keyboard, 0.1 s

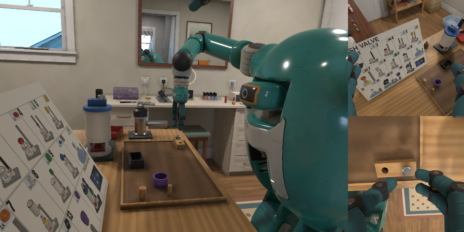R 30 245 892, 0 100 0, -18 0 98, 25, tips 0 -22 145, 12 21 146, -12 21 147. L 4 -93 364, -77 56 32, 41 4 91, 126, tips 0 75 145, 12 -74 147, -12 -74 147. Base. Camera 333, 1 23 97, 100 -5 0

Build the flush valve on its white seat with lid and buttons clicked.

R> f7 x1
